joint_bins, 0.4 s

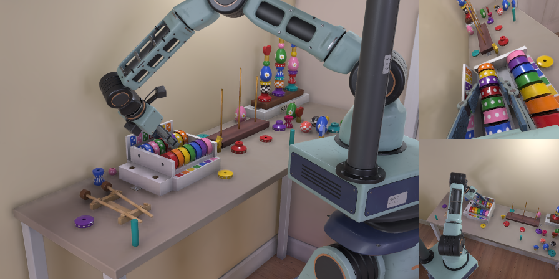R joints -38 60 15 77 -60 75 -26, 539 267 84, 39 -61 -69, -91 -37 -18, 52. Torso joints 378. Base. Camera -671 772 591, 82 -44 -36, -47 -88 1

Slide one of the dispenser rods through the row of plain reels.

128 130 128 125 129 129 127 123 128 128 128 128
